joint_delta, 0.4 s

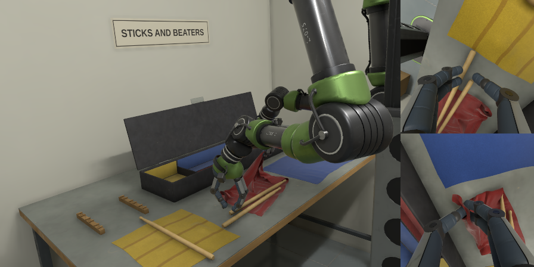R joints -9 -13 110 -14 -59 -158, 442 -186 897, 0 0 -100, -98 17 0, 0, tips 0 -7 145, 12 3 147, -12 2 146. L joints -22 -31 116 -32 -58 -125, 309 184 860, 0 0 -100, 92 39 0, 17, tips 0 18 145, 12 -16 147, -12 -16 146. Torso joints 750. Base. Camera -289 822 1295, 72 -65 -24, -68 -73 -8

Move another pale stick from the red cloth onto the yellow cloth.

Rt500529482i500476486m500477487 L391521479500501502503t500501500i500498500m500498500 B500500500
